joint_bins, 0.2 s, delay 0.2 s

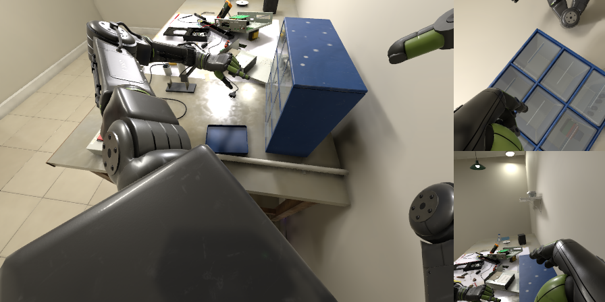R joints 80 -16 -16 128 46 -115 76, 293 92 1243, 0 81 -59, 87 29 41, 96, tips 15 -12 123, 21 106 124, 4 106 125, -13 107 122, -28 104 102. L joints -43 97 12 69 17 80 46, 426 468 906, 53 -55 -64, -15 69 -71, 66, tips 15 9 124, 15 -100 126, 6 -44 74, -10 -40 66, -22 -39 59. Torso joints 319. Camera 63 58 1272, 31 42 -85, 80 -60 0

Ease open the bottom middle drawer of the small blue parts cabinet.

128 128 128 128 128 128 128 255 128 128 128 128 128 128 128 128 128 128 128 128 128 128 128 128 97 149 153 116 81 161 176 128 128 128 128 128 128 128 128 128 128 128 128 128 128 128 128
